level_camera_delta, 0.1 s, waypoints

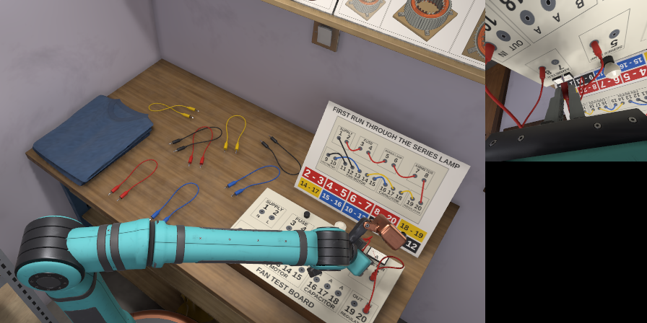R 289 1017 580, 50 77 38, -60 -1 80, 10. Camera 1153, 0 75 66, 100 1 0

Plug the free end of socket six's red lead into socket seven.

R518526498510498487490
